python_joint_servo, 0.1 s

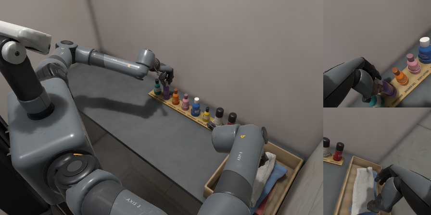R joints 91 88 -95 109 -108 52 -124, 567 -259 207, -1 -2 -100, 99 -11 -1, 58, tips 17 9 124, 27 84 125, 6 84 125, -16 84 121. L joints 26 75 -42 117 37 -65 70, 577 322 120, -1 0 -100, -96 -27 1, 11, tips 17 -33 124, 25 -61 125, 6 -60 125, -13 -54 121. Torso joints 667. Base. Camera 150 -534 933, 29 63 -72, 89 -46 -4
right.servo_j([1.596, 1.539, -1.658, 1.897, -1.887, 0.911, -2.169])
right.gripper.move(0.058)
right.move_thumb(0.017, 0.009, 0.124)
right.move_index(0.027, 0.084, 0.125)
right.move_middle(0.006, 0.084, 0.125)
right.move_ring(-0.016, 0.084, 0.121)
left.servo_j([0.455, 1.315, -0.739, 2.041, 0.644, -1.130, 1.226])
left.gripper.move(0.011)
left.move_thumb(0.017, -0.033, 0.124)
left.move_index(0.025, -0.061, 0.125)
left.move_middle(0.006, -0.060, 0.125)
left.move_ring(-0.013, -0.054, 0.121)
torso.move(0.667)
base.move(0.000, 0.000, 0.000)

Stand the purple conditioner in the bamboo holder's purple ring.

right.move_thumb(0.017, 0.010, 0.124)
right.move_index(0.027, 0.083, 0.125)
left.servo_j([0.449, 1.306, -0.744, 2.033, 0.630, -1.123, 1.229])
left.gripper.move(0.000)
left.move_thumb(0.019, -0.045, 0.120)
left.move_index(0.024, -0.053, 0.122)
left.move_middle(0.006, -0.056, 0.123)
left.move_ring(-0.014, -0.055, 0.121)
